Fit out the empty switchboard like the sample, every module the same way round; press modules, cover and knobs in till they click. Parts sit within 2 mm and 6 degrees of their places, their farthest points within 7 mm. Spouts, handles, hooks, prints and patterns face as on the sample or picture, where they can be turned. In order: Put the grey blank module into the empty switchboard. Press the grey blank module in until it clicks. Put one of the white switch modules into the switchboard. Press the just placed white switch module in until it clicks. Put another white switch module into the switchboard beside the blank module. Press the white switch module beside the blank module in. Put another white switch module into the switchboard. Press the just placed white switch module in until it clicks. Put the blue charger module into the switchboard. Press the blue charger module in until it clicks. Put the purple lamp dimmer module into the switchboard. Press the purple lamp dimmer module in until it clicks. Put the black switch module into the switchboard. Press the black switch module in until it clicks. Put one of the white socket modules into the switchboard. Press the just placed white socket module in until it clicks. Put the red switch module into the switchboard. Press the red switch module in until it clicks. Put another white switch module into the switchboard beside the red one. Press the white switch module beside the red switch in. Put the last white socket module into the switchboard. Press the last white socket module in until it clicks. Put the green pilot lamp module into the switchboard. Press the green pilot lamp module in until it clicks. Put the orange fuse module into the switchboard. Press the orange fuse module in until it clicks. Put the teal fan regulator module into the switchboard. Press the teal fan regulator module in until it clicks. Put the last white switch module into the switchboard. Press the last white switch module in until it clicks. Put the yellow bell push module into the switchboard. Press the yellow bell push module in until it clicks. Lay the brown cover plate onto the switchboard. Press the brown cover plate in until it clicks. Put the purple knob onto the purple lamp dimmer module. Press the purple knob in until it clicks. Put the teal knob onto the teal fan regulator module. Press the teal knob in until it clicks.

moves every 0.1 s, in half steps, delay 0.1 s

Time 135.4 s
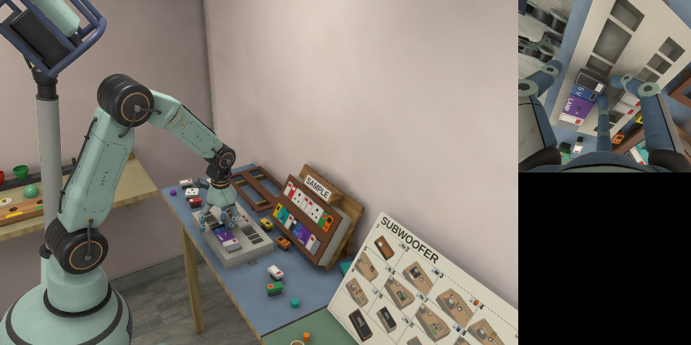C531 R466723541499600507588498547060t500430645i520509647m480509647e421600494

Rt500506501m507500501
Ri496498499m505497498
Ri499499499
Rm500498498
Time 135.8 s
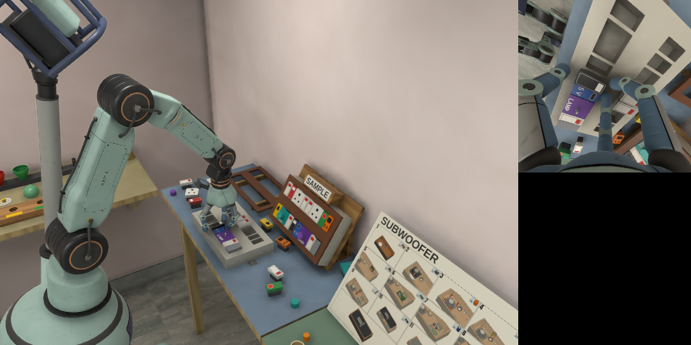C531 R466723541499600507588498547048t500438646i514509647m486510648e421600494

hold
hold
R502480499499514498500
R500464500496534500500
R489466500494566500500
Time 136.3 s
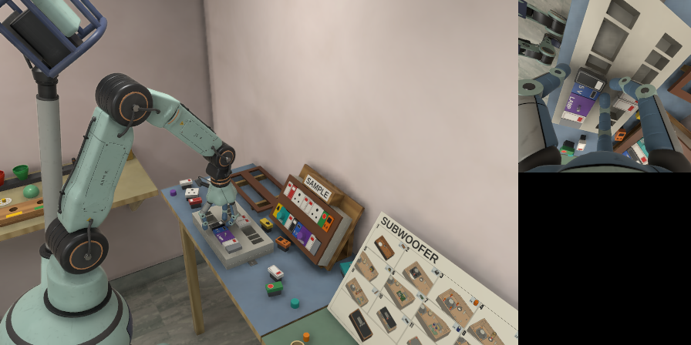C531 R466719541500600506593498537048t500438646i515508647m485509647e419599493

R480482497494592500500
R473494496494606502500
R472502494495604504500
R481510497497586503500
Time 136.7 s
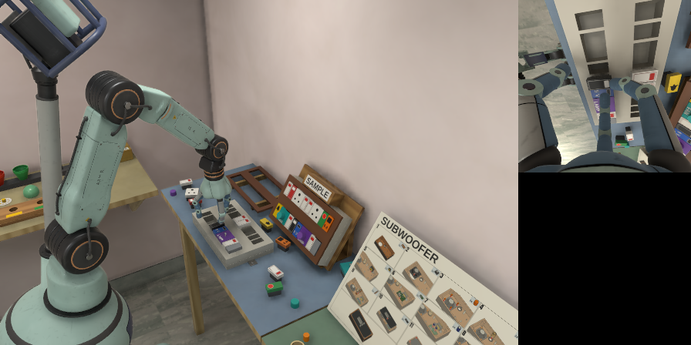C531 R462717541501600502597500474048t500438646i515508647m485509647e416597492

R491518499500558500500
R496530500500530500500
R497536499
R499538498i502501501m499500500
